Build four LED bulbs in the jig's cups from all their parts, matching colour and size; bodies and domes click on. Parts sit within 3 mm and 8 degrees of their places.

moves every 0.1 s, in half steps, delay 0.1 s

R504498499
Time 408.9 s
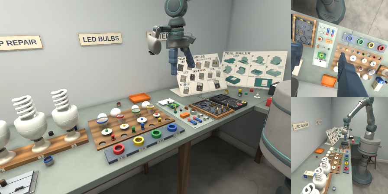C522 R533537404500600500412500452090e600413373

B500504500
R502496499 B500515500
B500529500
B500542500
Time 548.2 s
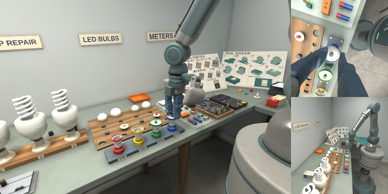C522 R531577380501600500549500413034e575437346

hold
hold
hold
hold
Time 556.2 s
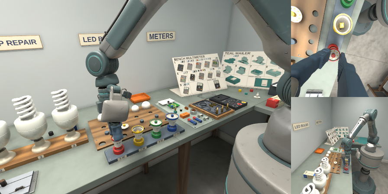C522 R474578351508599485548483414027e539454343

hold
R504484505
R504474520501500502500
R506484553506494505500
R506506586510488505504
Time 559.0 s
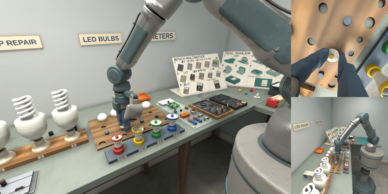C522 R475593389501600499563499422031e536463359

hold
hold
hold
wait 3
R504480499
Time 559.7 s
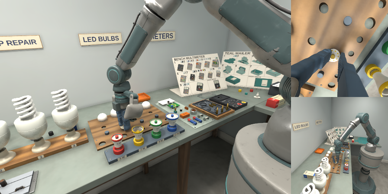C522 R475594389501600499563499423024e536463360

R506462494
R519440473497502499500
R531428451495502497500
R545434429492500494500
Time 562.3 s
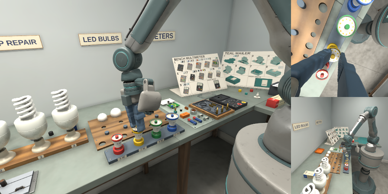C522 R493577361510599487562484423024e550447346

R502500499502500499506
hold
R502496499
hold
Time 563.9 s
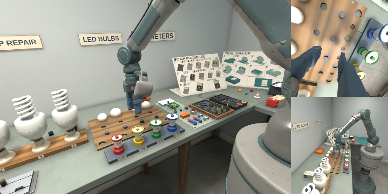C522 R489577395506599490556488418051e548454361

R493510605507508502500
R493512605507508502500
R492514601506508505500
R491516593506508505500
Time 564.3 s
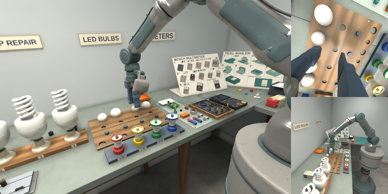C522 R486580421504600493551492414051e545463373

R495518566
R499518536
R500510513
hold
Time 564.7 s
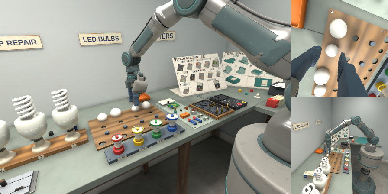C522 R485585433503600495549494413051e543471381

hold
hold
hold
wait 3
R504508499
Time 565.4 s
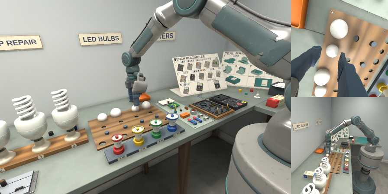C522 R485585433503600495549495413051e543471381

R504522501
R504538501
R502544499
R502534499
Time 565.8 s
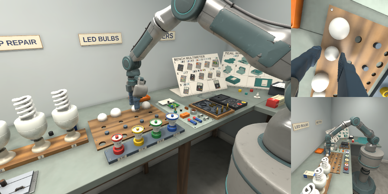C522 R485591434503600495549494413051e541474383

R502520499
R504506499
hold
R502496499
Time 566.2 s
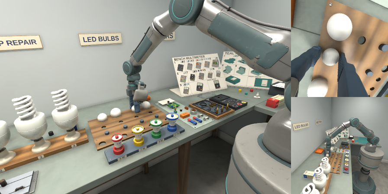C522 R485595433503600495549495413051e540476384

R502496499502500499488
hold
hold
hold
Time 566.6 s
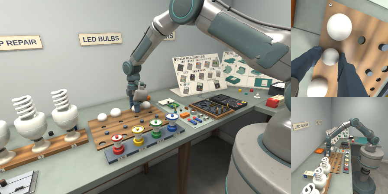C522 R485595433503600496549495413044e540476383

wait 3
R502498499
hold
hold
R501484491
R500472479
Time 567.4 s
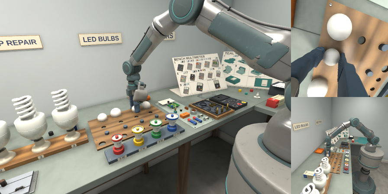C522 R485595433503600496549495413042e540476384

R494462447
R491462417
R488464401
R489468397498500501500
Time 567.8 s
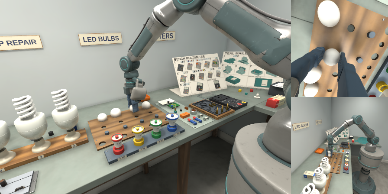C522 R483588420503600497549496413042e541469376

R489470397
R487470397
R488470395
R488470395
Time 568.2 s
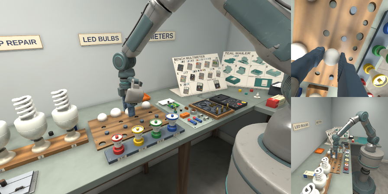C522 R480582398503600496549496413042e542459364

R488468395
R486468395
R487470397
R489472397
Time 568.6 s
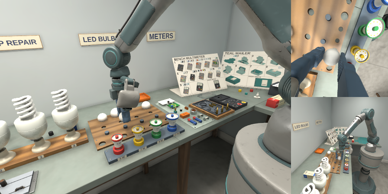C522 R478577378503600497549496413042e544453351

R489472397
R489476403
R493486429
R497498457
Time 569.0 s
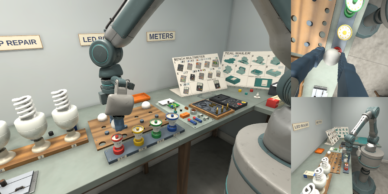C522 R475571354503600497549496413042e546449340

hold
R501500496
hold
hold
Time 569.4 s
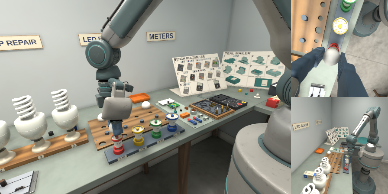C522 R475572350503600496549495413042e546449338

R504496499
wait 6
R502510499
R502524499
R502528499
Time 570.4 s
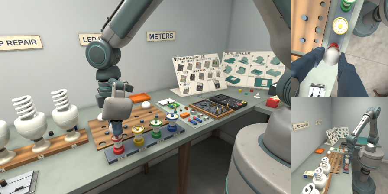C522 R475572350503600496549495413042e545449338

R502524499
R504514499
R502508499
hold
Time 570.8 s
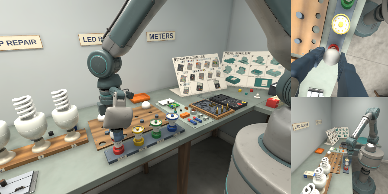C522 R475578350503600496549495413042e542451339

R502500499500500500510
R504498499500500500508
hold
hold
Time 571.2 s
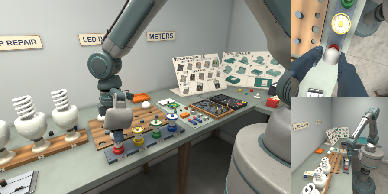C522 R475579350503600496549495413053e542452339

hold
R502494499
R504490499
R504480499
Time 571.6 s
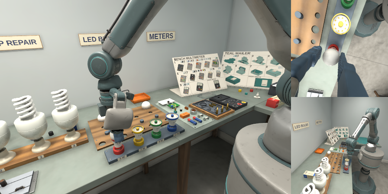C522 R475579350503600496549495413050e542451339

R501468502
R492454515503500503500
R486450529506500505500
R486472529506500505500
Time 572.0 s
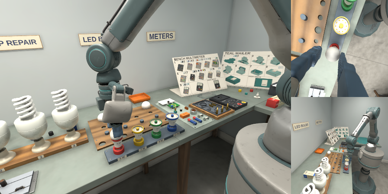C522 R474573352502600497549496413050e545449338

R488498523505500503500
R495510512
R501510504
R506510498
